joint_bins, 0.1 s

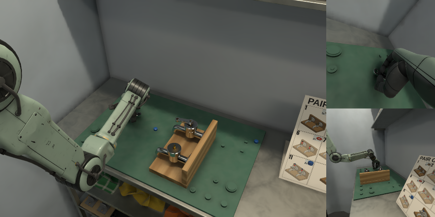R joints -15 12 88 25 -72 -43, 577 237 21, 0 0 -100, 55 84 0, 3, tips 22 38 128, 24 69 131, 8 53 77, -13 51 68. Torso joints 755. Base. Camera 7 -443 841, 56 49 -66, 64 -77 -3

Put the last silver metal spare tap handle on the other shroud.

128 128 130 128 126 129 0 128 128 128 128 128 128 128 128 128 128 128 128 128 128 128 128
